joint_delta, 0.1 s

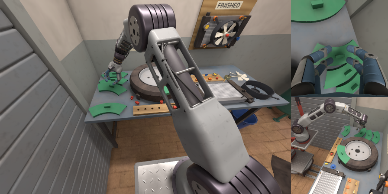R joints -21 53 67 32 62 -65, 919 367 111, -14 46 -88, 37 85 38, 36, tips 18 -26 147, 18 26 147, -18 26 146, -18 -25 147. Torso joints 379. Base. Camera 303 181 551, 69 -8 -72, -11 -99 0

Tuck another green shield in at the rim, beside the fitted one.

R516490552598449574499t500501500i500500500m500500500r500500500 B500500500
